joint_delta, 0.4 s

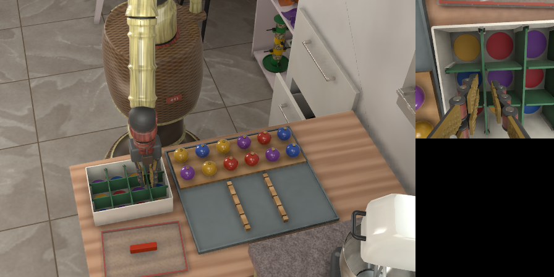R joints 25 29 30 89 0 33 -14, 555 -245 61, -1 1 -100, -20 -98 0, 20. Torso joints 200. Base. Camera 1717 -641 1557, -61 32 -73, 43 90 3

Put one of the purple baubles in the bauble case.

R497480494510499516503500 B500500500
